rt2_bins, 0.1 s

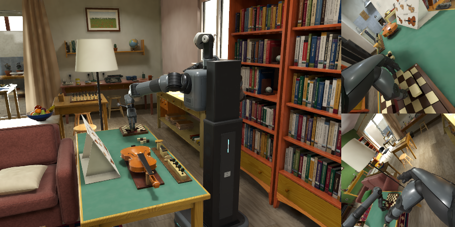R 518 -130 461, -11 94 -32, 95 0 -30, 96, tips 17 -13 122, 29 106 124, 6 107 125, -18 107 121. L 550 364 67, 0 1 -100, 99 -12 0, 57, tips 16 -10 123, 27 -83 125, 6 -83 125, -13 -42 57. Camera -1361 962 661, 87 -43 -25, -45 -89 -2

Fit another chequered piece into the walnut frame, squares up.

0 128 128 128 128 128 128 0 128 128 128 128 128 128 128 128 128 128 128 128 128 128 125 128 128 128 143 128 128 128 128 128 128 128 128 128 128 128 128
